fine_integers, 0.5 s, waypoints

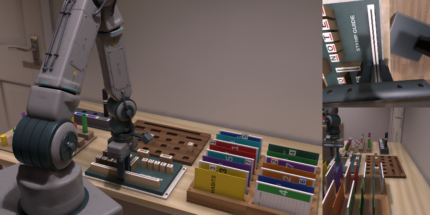R 350 103 846, 0 0 -100, -92 -40 0, 20. Base. Camera -271 -719 1532, 63 66 -41, 73 -69 1
34988,10342,84629,26258,-17220,15,2008,0,0,0

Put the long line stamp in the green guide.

34971,10280,94378,26315,-17174,21,6436,-12,1,0
